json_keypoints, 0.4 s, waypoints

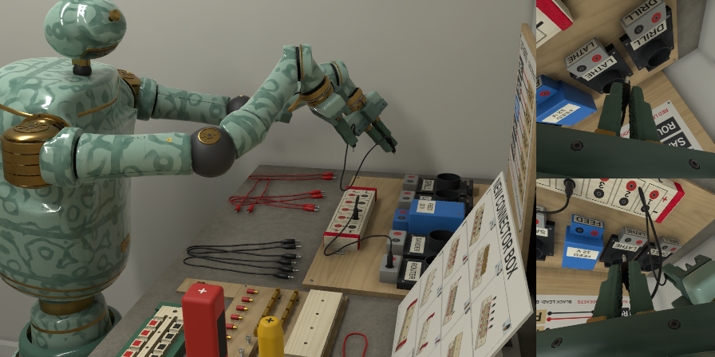R 658 79 202, 51 24 -83, -43 90 0, 9. L 752 204 149, 65 0 -76, 61 60 52, 10. Base. Camera 640 -1320 625, -11 93 -34, 99 10 -3
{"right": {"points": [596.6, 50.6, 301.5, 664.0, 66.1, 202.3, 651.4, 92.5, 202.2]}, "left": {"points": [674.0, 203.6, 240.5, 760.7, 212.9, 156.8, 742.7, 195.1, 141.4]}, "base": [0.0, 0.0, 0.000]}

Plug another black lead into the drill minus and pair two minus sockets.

{"right": {"points": [614.5, 71.0, 241.9, 681.4, 90.5, 143.7, 673.1, 108.6, 143.7]}, "left": {"points": [719.1, 244.1, 234.9, 795.0, 252.3, 141.7, 788.8, 233.4, 137.3]}, "base": [-0.2, 0.2, 0.000]}
